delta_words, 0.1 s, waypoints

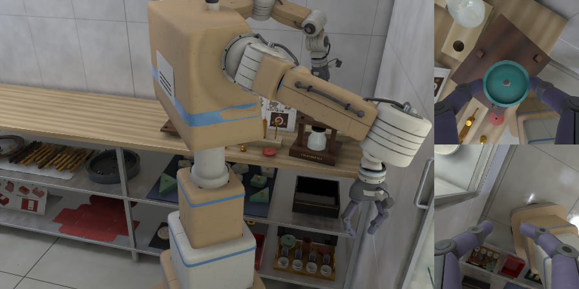R 363 662 730, 0 99 -12, -99 -2 -15, 33, tips 0 -25 146, 0 25 146. L 418 584 1400, 24 97 7, 27 0 -96, 53, tips 0 35 146, 0 -35 146. Base. Camera 838, 0 49 87, 100 0 0

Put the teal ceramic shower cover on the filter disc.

R right 0 tipaway 0 open 1t500500500i500500500 L left 2 down 4 close 14t500485497i500520495 B501499500
